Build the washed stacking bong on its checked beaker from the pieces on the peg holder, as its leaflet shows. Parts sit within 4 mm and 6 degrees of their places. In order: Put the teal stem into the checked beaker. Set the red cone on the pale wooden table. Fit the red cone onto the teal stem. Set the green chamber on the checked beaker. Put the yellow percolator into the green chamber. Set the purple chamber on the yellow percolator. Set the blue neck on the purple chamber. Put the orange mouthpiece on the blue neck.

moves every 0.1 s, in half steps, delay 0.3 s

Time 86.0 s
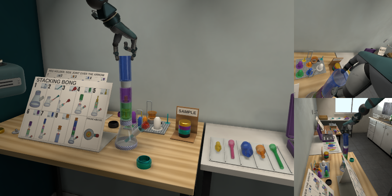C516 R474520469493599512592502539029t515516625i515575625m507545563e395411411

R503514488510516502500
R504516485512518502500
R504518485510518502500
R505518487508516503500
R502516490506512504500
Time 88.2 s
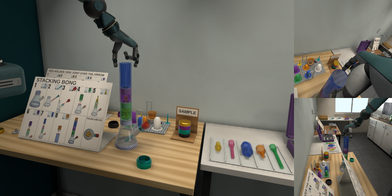C516 R475526466493597522597502523042t515507625i515585625m507543572e398412412

R499488538498488496500
R495520570495478498500
R500548590492474497500
R503562592494474496500
R510568587496476495500
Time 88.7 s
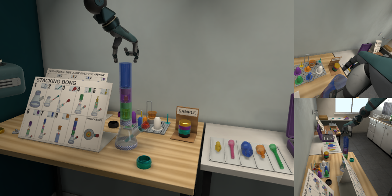C516 R474524473493598520595501531041t515508625i515585625m507543574e399413414

R519570583496478495500
R530574579494482496500
R536576574496484495500
R543578569496486495500
R548578564495488493500
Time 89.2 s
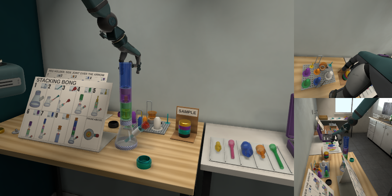C516 R478539493492599513587500549041t515508625i515585625m507543574e412421428

R549578562496488495500
R549580562496488495500
R546580561495488493500
R545582559495488493500
R543584558496488495500
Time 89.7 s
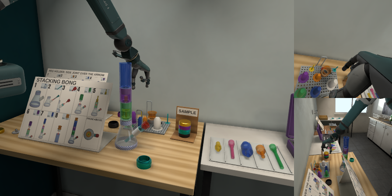C516 R489559509494600507581501559041t515508625i515585625m507543574e426439445

R540586557498490495500
R536582552498490495500
R529574542498490495500
R521558528
R511544515
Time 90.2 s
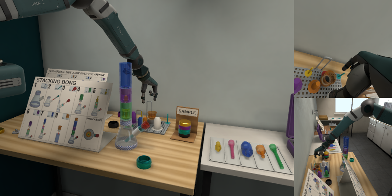C516 R501583526498600501574501568041t515508625i515585625m507543574e437470457

R504522505
R503508501
R502500499
hold
R500502500
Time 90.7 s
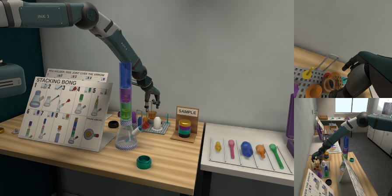C516 R504592530500600500572500570041t515508625i515585625m507543574e438482460

R500518500
R499536498
R501544497
R502538499
R500522500
hold
